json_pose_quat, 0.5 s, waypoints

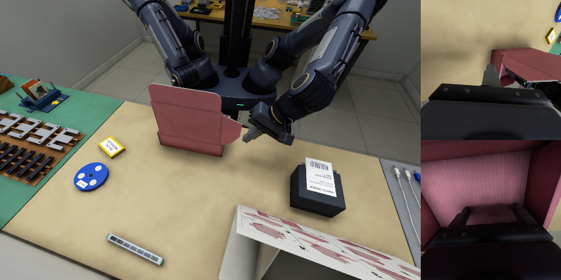R 403 -136 15, 0 0 -100, -9 -100 0, 98. L 515 75 118, -7 -49 -87, -8 -86 50, 0. Base. Camera 906 7 554, -64 -8 -76, -14 99 2
{"right": {"position": [0.403, -0.136, 0.015], "rotation": [0.000, 0.999, -0.047, 0.002], "gripper": 0.098}, "left": {"position": [0.515, 0.075, 0.118], "rotation": [0.258, 0.965, -0.046, -0.026], "gripper": 0.000}, "base": [0.000, 0.000, 0.000]}

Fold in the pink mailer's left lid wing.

{"right": {"position": [0.404, -0.136, 0.000], "rotation": [0.000, 0.999, -0.051, 0.000]}, "left": {"position": [0.545, 0.044, 0.126], "rotation": [0.361, 0.931, -0.043, -0.023]}}
